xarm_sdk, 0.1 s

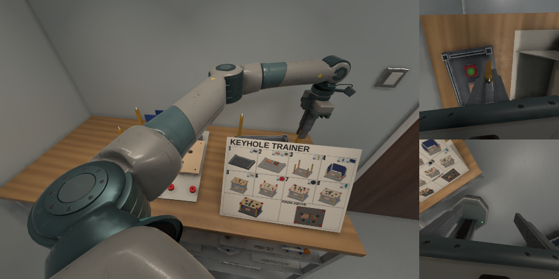R 467 -235 415, 0 0 -100, 0 -100 0, 128. L 752 193 192, -1 0 -100, -69 -72 1, 15. Base. Head 47 41. Camera 114 61 625, 51 56 -66, 74 -68 0
right.set_servo_cartesian([467.3, -234.9, 414.6, -179.9, 0.1, 0.0])
right.set_gripper_position(850)
left.set_servo_cartesian([751.8, 192.7, 192.5, 179.6, 0.6, -43.7])
left.set_gripper_position(101)
base.move(0.0, 0.0, 0.0)
head.move(47.4, 41.0)

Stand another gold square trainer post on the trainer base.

right.set_servo_cartesian([467.0, -235.5, 414.6, -179.8, 0.0, 0.0])
left.set_servo_cartesian([775.7, 161.5, 177.4, 180.1, 0.2, -43.8])
left.set_gripper_position(1)
